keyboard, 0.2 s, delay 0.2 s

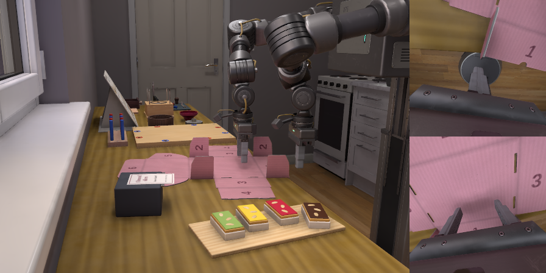R 129 372 1265, 1 100 0, -7 0 100, 74. L 294 360 1134, 0 100 1, -8 -1 100, 0. Camera 1206, 0 23 97, 100 0 0

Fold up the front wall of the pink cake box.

R> z26
